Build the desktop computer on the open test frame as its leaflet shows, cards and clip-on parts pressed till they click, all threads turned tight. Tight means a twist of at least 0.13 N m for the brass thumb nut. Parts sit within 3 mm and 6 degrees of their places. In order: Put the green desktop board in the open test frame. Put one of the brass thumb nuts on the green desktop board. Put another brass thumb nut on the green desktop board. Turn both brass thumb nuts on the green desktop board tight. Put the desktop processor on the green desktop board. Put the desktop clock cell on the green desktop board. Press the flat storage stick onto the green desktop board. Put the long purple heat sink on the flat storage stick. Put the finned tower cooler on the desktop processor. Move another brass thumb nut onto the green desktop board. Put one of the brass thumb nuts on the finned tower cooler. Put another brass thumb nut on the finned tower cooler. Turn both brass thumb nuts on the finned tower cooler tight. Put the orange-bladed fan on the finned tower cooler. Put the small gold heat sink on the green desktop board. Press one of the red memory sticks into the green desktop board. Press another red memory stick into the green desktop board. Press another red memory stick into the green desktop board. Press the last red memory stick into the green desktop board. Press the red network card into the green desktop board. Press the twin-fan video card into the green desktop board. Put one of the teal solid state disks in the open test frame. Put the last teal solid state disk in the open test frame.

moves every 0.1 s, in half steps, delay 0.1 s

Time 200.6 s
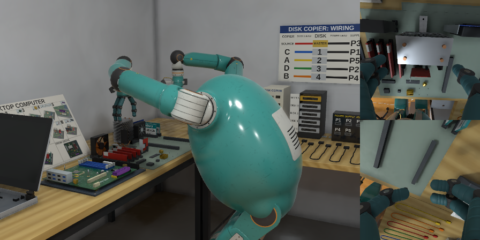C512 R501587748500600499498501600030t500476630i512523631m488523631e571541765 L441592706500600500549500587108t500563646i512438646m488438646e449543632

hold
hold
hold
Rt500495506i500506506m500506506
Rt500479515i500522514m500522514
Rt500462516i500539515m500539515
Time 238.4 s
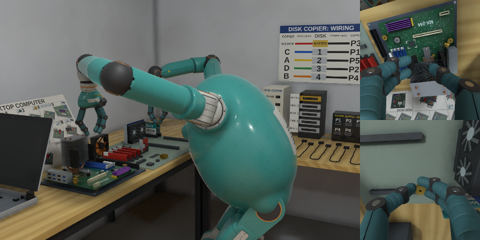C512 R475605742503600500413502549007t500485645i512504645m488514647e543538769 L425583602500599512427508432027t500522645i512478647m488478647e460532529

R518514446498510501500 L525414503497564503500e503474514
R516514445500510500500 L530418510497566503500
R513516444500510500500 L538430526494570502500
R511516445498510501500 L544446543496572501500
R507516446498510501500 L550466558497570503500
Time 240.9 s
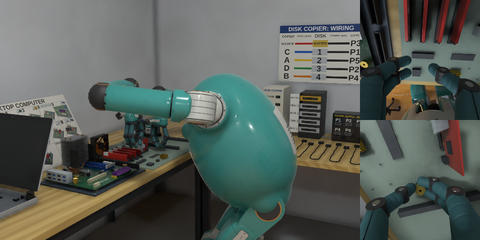C512 R479625701501600499428502569007t500485645i512504645m488514647e511583767 L458612657510599495549500587027t500522645i512478647m488478647e438553587

hold
hold
hold
R501504497502500499500e491540486
R502508499e492578473
R502510499502500499500e496566478
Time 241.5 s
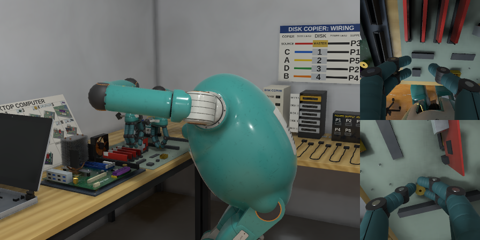C512 R479625701501600499428501569007t500485645i512504645m488514647e510586766 L458612657510599495548500588027t500522645i512478647m488478647e438553586

R503508501e500528489
R502508499e502504499 L500500500
R500508500e503492503
R500506500e502488506
R500504500e502490506
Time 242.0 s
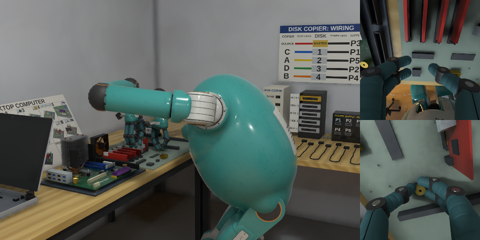C512 R479628701501600500427501569007t500485645i512504645m488514647e510594764 L458612657510599495548500588027t500522645i512478647m488478647e438553586

R500504500t500504499e501494504
R500500500t500506498i500498499m500493497e499504498
hold
hold
hold
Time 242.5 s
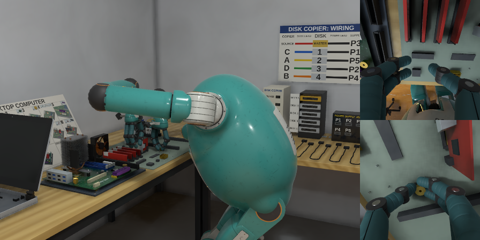C512 R479628701501600500428501569006t500486645i512503645m488514646e510594764 L458612657510599495548500588027t500522645i512478647m488478647e438553586

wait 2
Rt500503499m500495499
R500500500t500501500m500499500
Rt500499500i500501500m500501500
Rt500497500i500503500m500502500
Rt500496499i500505500m500503499
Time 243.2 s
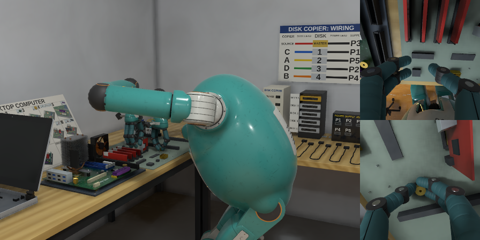C512 R479627701501600500427501569007t500485645i512502645m488515647e510594764 L458612657510599495548500588027t500522645i512478647m488478647e438553586

Rt500494500i500509501m500505500
Rt500497500i500513501m500504500
Ri500511501m500501500
Ri500507501
R500498500i500504501e499506496
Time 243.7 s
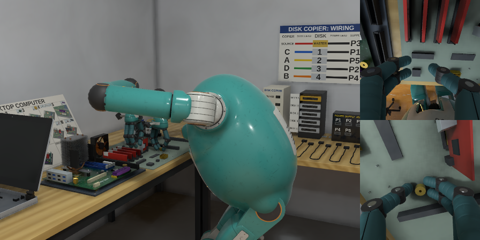C512 R479628701501600500427501569021t500480645i512516646m488519646e510594764 L458612657510599495548500588027t500522645i512478647m488478647e438553586

Re499508496
R500498500
R501492502e499506496
R499476503e491506493
R495462508500504500500e487484500
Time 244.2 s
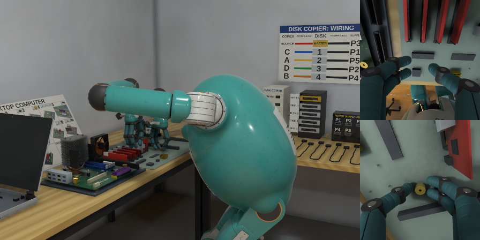C512 R479627701501600500428501569022t500480645i512519646m488519646e510595763 L458612657510599495548500588027t500522645i512478647m488478647e438553586

R485450527500512500500e501440521
R480442550502522499500e526400540
R490438574502532499500e565378548
R504442580500536500500e586394540
R519458561501528502500e583424527
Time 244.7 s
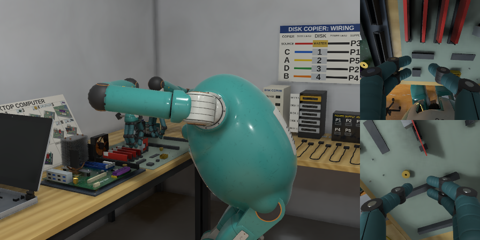C512 R476613711502600501439500579022t500480645i512519646m488519646e515577770 L457612657510599495548500588027t500522645i512478647m488478647e438553586

R526474541500520500500e572444516
R526478535500516500500
R526478535500516500500e565458503
R534476539502518499500e555502503 Le500498500
R540472545502522499500e544548505
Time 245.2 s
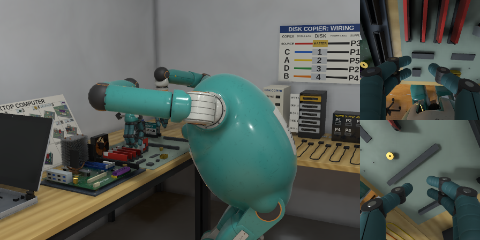C512 R482604724501600500457500590022t500480645i512519646m488519646e535561774 L458612657510599495548500588027t500522645i512478647m488478647e438553586

R544470550500524500500
R545468551502524499500e542544499
R546470549502524499500e561506498
R536476538502518499500e557484498
R518488519e529482498
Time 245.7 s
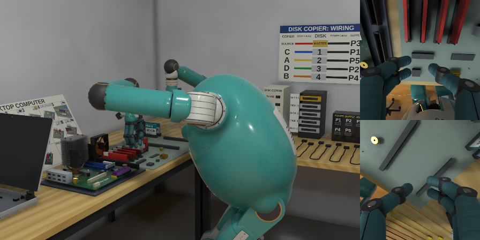C512 R494596736500600500477500597022t500480645i512519646m488519646e549571774 L458612657510599495548500588027t500522645i512478647m488478647e438552586

R504496505502502499500e506494500
hold
hold
L519504527
L538510556
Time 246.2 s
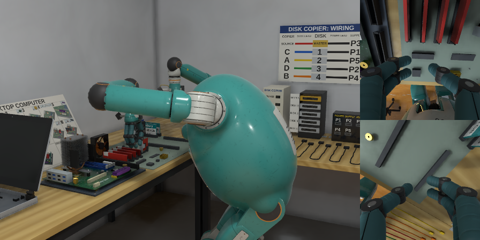C512 R496595739500600501480499598022t500480645i512519646m488519646e552570774 L458612657510599495548500588027t500522645i512478647m488478647e438552586

L550514577
L556514586
L560514591
L562516590
L560516591
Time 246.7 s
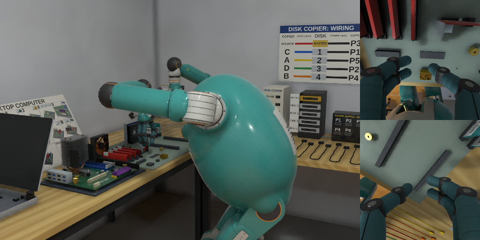C512 R496595739501600501480499598022t500480645i512519646m488519646e552570774 L470615677510599495548500588027t500522645i512478647m488478647e443554609

L559514589
L552512575500500500500
L539510558
L520506531
hold
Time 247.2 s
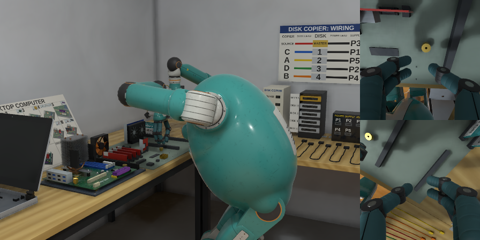C512 R496595739501600501480499598022t500480645i512519646m488519646e552570774 L484619698509599494548501588027t500522645i512478647m488478647e457557630

L500500500
hold
L496502501
L483516511
L470530518502500499500
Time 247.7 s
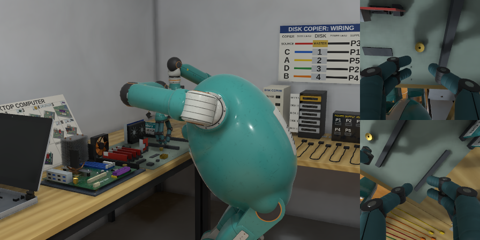C512 R496595739500600501480499598022t500480645i512519646m488519646e552570774 L485619699509599495548500588027t500522645i512478647m488478647e458557631

L478540515
L488540507
L496524501
hold
hold
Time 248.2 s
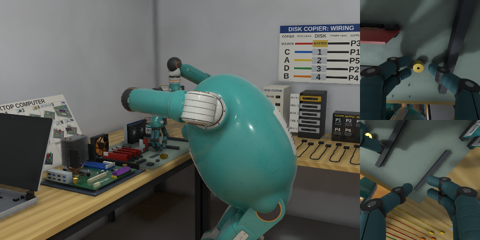C512 R496595739500600501480499598022t500480645i512519646m488519646e552570774 L480628702510599495548499588027t500522645i512478647m488478647e458562632

L500500500t500497500i500504500m500504500
Lt500496500i500505500m500505500
Lt500496500i500505500m500505500
Lt500496500i500505500m500505500
Lt500496500i500505500m500505500
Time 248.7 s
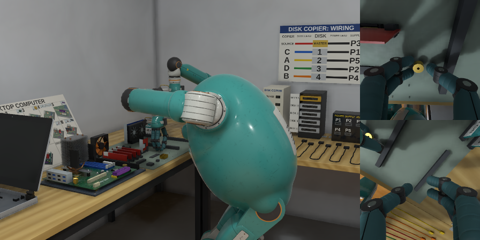C512 R496595739500600501480499598022t500480645i512519646m488519646e552570774 L480628702509599496548499588017t500518645i512484647m488484647e458562632

Lt500496500i500505500m500505500
Lt500496500i500505500m500505500
Lt500501501i500506500m500505500
Lt500498499i500503499m500503499
Lt500492496i500505497m500505497
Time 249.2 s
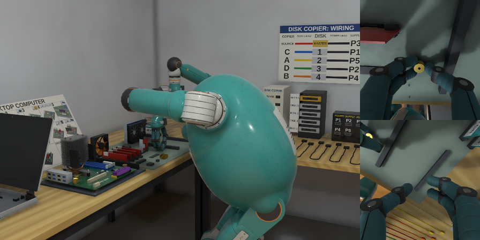C512 R496595739500600501480499598022t500480645i512519646m488519646e552570774 L480628702509599495548499588010t500516646i512489647m488488647e458562632

Lt500486494i500507496m500508496
Li500508496
Li500509496m500509496
L500490500
L498474501
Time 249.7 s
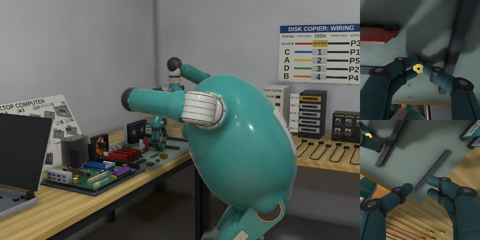C512 R496595739500600501480499598022t500480645i512519646m488519646e552570774 L480628702509599495548499588007t500513644i512489646m488489646e458562632

L483448500
L465428498
L447412496
L435408492
L421418476
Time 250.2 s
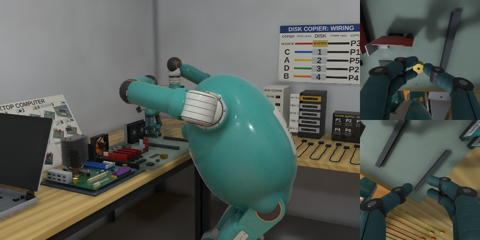C512 R496595739500600501480499598022t500480645i512519646m488519646e552570774 L472610702509599496548499588007t500513644i512489646m488489646e457554631

L414436458
L410462438
L409482423
L411496416
L413500415
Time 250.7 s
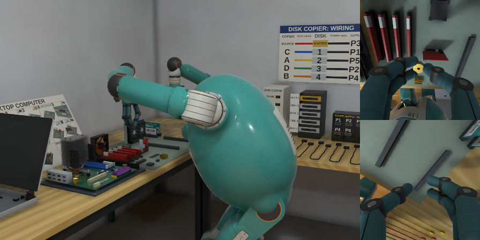C512 R496595739500600501480499598022t500480645i512519646m488519646e552570774 L448598687509599496548499588007t500513644i512489646m488489646e449547617

L413502417
L413500415
L413500415
L413500415
L413502415
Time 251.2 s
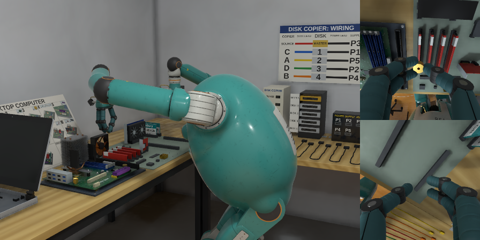C512 R496595739500600501480499598022t500480645i512519646m488519646e552570774 L422598662509599496548499588007t500513644i512489646m488489646e439549593

L413500415
L413500415
L416502414
L423510409
L434520405
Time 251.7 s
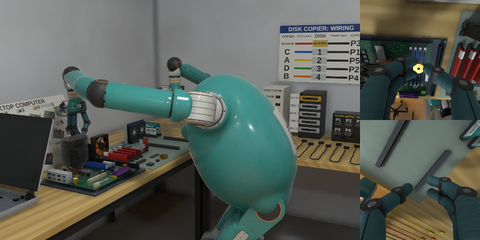C512 R496595739500600501480499598022t500480645i512519646m488519646e552570774 L400599638509599496548499588007t500513644i512489646m488489646e438550580

L456540401
L479556403
L492568433
L499566468
L501542491
